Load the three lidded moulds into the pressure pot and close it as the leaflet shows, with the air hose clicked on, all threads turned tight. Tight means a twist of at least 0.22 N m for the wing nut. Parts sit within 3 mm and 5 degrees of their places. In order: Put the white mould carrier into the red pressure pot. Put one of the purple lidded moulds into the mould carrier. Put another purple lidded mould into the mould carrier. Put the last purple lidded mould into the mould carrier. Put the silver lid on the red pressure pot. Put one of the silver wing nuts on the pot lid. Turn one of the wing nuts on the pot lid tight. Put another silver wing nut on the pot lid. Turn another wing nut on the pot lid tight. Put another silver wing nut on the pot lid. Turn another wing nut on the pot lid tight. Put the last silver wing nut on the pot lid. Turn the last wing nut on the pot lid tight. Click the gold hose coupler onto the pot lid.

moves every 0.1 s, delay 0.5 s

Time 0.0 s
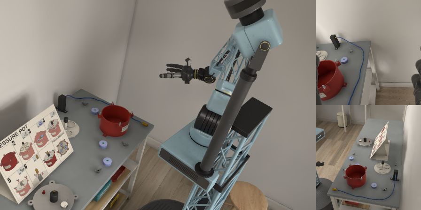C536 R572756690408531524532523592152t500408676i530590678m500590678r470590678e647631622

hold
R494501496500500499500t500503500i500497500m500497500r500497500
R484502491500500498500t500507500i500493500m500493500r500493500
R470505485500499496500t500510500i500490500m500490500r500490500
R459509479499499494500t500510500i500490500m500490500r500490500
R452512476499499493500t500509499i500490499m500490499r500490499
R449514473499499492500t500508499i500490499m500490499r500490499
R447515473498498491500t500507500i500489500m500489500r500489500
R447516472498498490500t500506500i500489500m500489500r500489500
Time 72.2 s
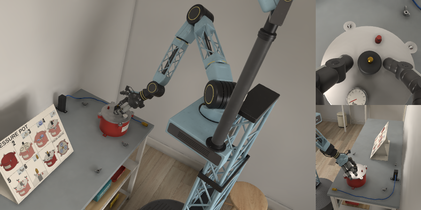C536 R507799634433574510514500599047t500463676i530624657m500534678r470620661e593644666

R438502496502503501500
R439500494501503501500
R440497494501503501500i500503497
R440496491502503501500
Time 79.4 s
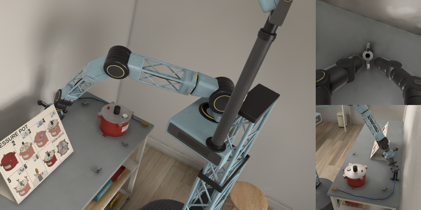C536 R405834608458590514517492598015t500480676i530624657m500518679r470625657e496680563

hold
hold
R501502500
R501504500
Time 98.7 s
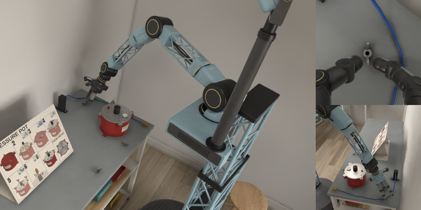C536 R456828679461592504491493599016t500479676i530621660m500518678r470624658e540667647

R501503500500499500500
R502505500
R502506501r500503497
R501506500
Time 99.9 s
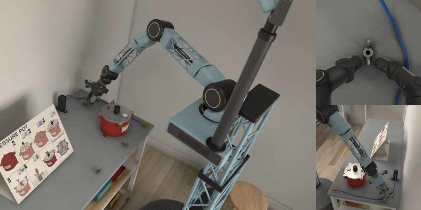C536 R457833679460592503491493599017t500478676i530624657m500519678r470622659e542672649

R500505500
R500505500
R500500500
Rt500499500
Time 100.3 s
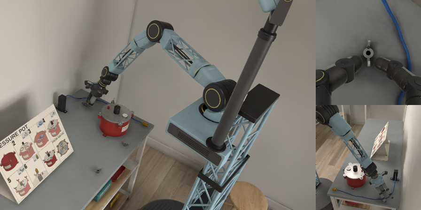C536 R457834679460592503491493599017t500478676i530624657m500519678r470622659e542674649

hold
hold
hold
hold
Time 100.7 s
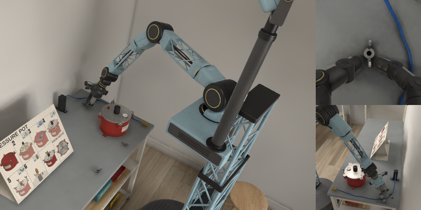C536 R457835679460592503491493599017t500479676i530624657m500519678r470622659e542675650

R500499500t500503500m500497500r500503498
Rt500504500m500496500
R500499500t500504500m500495500
Rt500504500m500495500
Rt500504500m500495500
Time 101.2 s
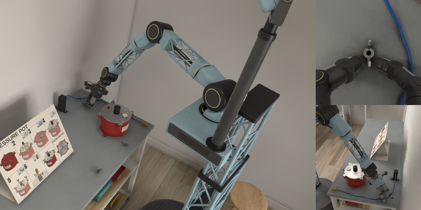C536 R457835679460592503491493599017t500479676i530624657m500519678r470622659e541674650

Rt500504500m500495500
Rt500504500m500495500
Rt500504500m500495500
Rt500501500m500499499
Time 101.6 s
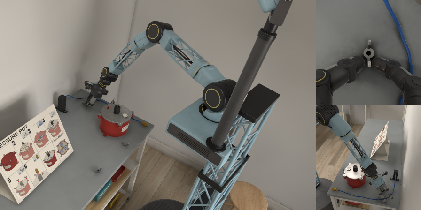C536 R457835679460592503491493599009t500482676i530624657m500515678r470624657e541674649

Rt500504498i500498502m500493496r500497502
Rt500508496i500493506m500486493r500493506
Rt500510495m500483492r500493506
Ri500492506r500492506
Ri500492506r500492506
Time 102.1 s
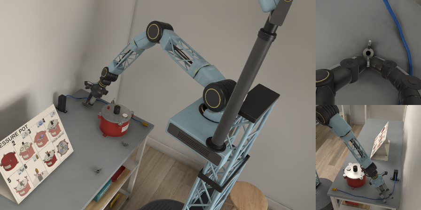C536 R457835679460592503491493599001t500486676i530624657m500510679r470625657e542674649

Ri500492506r500492506
Ri500492505r500492505
Ri500492505r500492505
R501493500500501500500i500493504r500492505
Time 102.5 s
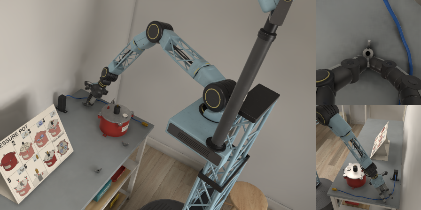C536 R457835679460592503491493599000t500487675i530618663m500509677r470618662e541674649

R502481499500503500500i500492504r500492505
R505466495500507500500i500493504r500492504
R510454490500512500500i500494503r500494503
R516449485500515500500i500495502r500495502
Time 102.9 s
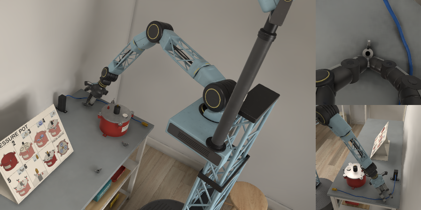C536 R457835679460592503491493599000t500487675i530608669m500509677r470608669e541674649

R520449479500517500500
R524452473499519499500i500497501r500497501
R528455466499522499500
R529458458500525499500
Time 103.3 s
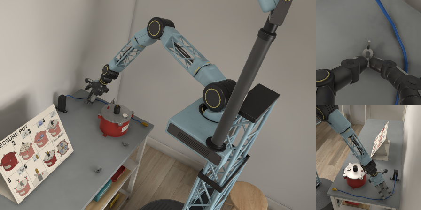C536 R459824677460592506499493600000t500487675i530600674m500509677r470599674e542660646

R530464453500527499500
R528472450499527499500
R525481450499525499500
R522487451500524498500
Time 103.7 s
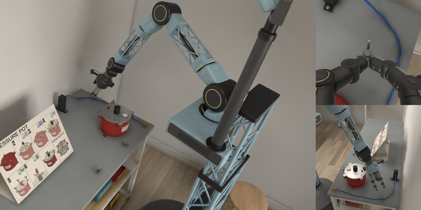C536 R469803668463591516526493596000t500487675i530595676m500509677r470595676e543634633

R521493448500525498500
R520498443500526499500
R523505441500527499500
R527511441500527498500
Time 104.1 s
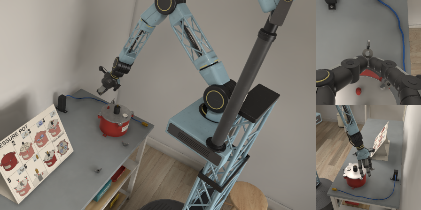C536 R482788649471591529561494579000t500487675i530595676m500509677r470594676e540616611

R529518446500524498500
R531524454500521498500
R528525470500516499500
R520522485499510499500
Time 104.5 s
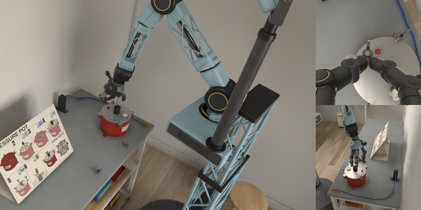C536 R492785627484592537586495551000t500487675i530595676m500509677r470594676e532611588

R512514494499506499500
hold
R501501500500500500500
hold
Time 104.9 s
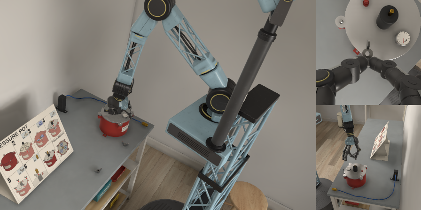C536 R506793606498592540598493519000t500487675i530595676m500509677r470594676e524617579

hold
R507502504
R513503507502500500500
R512506507
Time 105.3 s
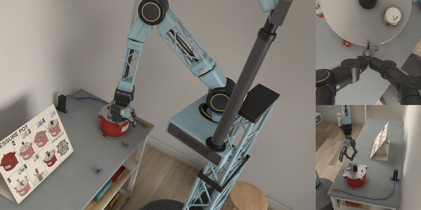C536 R510798604502592540599493512000t500487675i530595676m500509677r470594676e522620579

R507508505
R504506502
hold
hold
